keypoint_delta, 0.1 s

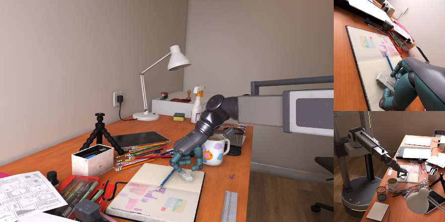R 77 339 703, 0 100 1, -94 1 -35, 15, tips 17 24 104, 17 72 105, 6 36 87, -9 31 78, -18 32 70. Camera 361, 1 20 98, 100 -5 0

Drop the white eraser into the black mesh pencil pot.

R498517499503500501495500498t500500500i500500500m500501501r500500499l501500500
